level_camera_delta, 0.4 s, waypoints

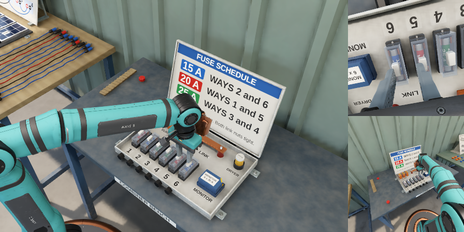R 26 952 768, 0 100 0, -77 0 64, 34. Camera 1032, -1 70 71, 100 1 0

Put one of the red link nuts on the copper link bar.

R357494575500463501500
